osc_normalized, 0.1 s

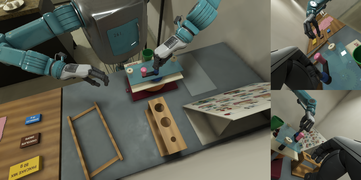R 423 -251 202, 33 38 -86, 56 66 50, 36, tips 15 21 125, 24 72 126, 6 72 125. L 487 -15 198, 1 -19 -98, 0 98 -19, 0, tips 21 -44 80, 18 -48 125, 6 -44 75. Base. Camera 741 -244 603, -46 20 -87, 52 85 -8

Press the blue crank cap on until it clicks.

[0.000, 0.000, 0.000, 0.000, 0.000, 0.000, 0.26, 0.000, 0.000, 0.000, 0.000, 0.000, 0.000, 0.000, 0.000, 0.000, 0.004, 0.010, -0.023, 0.000, 0.000, 0.000, 1.00, 0.000, 0.000, 0.000, -0.006, -0.004, -0.003, 0.000, 0.000, 0.000, 0.000, 0.000, 0.000]
